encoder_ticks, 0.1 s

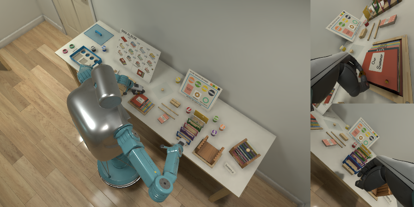R joints 34 102 -64 135 42 -28 47, 328 -361 972, 0 0 -100, 95 30 0, 11, tips 15 33 125, 22 60 126, 4 60 125. L joints 10 51 -43 118 22 -51 29, 372 214 829, -1 1 -100, -90 43 1, 5, tips 17 -32 106, 18 -60 108, 6 -43 65. Torso joints 379. Base. Camera -90 -664 2438, 28 40 -87, 82 -57 1
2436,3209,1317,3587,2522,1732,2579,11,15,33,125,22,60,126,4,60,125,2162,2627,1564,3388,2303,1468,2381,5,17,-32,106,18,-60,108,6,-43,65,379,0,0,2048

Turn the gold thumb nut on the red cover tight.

2436,3209,1317,3586,2523,1733,2578,12,15,33,125,22,60,126,4,60,125,2321,2702,1419,3308,2633,1607,2007,0,18,-38,104,19,-55,105,6,-45,63,379,0,0,2048
